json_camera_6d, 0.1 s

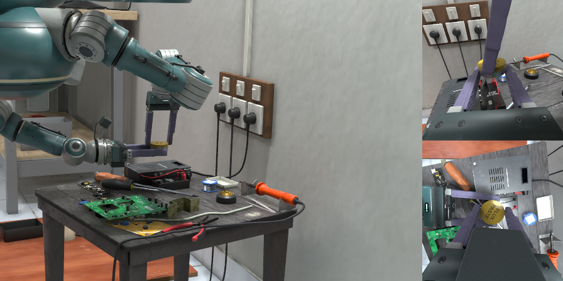R -141 -1 1785, -13 88 46, 94 -4 35, 49. L -139 26 1788, 94 -2 35, 34 21 -92, 46. Camera 504, 3 -98 -20
{"right": {"position": [-0.141, -0.001, 1.785], "rotation": [-0.323, -0.474, 0.819, 0.937, -0.039, 0.346], "gripper": 0.049}, "left": {"position": [-0.139, 0.026, 1.788], "rotation": [0.057, -0.979, -0.198, 0.343, 0.205, -0.917], "gripper": 0.046}}

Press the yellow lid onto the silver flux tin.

{"right": {"position": [-0.140, 0.005, 1.785], "rotation": [-0.317, -0.473, 0.822, 0.940, -0.038, 0.340], "gripper": 0.040}, "left": {"position": [-0.137, 0.020, 1.786], "rotation": [0.039, -0.978, -0.203, 0.344, 0.204, -0.917], "gripper": 0.036}}
